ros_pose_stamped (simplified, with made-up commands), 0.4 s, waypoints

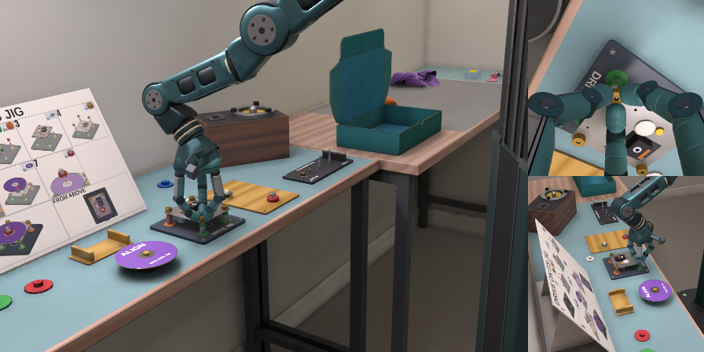R 496 -110 52, -1 -1 -100, 89 -45 0, 8, tips 0 -12 152, 11 6 152, -10 6 152. Base. Camera 272 1090 543, 8 -94 -32, -100 -7 -3
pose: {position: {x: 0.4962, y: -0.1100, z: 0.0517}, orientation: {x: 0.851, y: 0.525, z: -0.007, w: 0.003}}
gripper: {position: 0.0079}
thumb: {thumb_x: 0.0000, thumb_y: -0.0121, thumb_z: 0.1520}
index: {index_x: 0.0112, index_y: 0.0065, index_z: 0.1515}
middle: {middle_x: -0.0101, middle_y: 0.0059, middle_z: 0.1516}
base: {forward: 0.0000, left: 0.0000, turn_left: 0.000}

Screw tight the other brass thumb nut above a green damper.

pose: {position: {x: 0.4968, y: -0.1107, z: 0.0511}, orientation: {x: 0.996, y: 0.087, z: 0.001, w: 0.002}}
gripper: {position: 0.0000}
thumb: {thumb_x: 0.0000, thumb_y: -0.0082, thumb_z: 0.1500}
index: {index_x: 0.0057, index_y: 0.0029, index_z: 0.1487}
middle: {middle_x: -0.0049, middle_y: 0.0022, middle_z: 0.1488}
base: {forward: -0.0002, left: 0.0000, turn_left: 0.000}
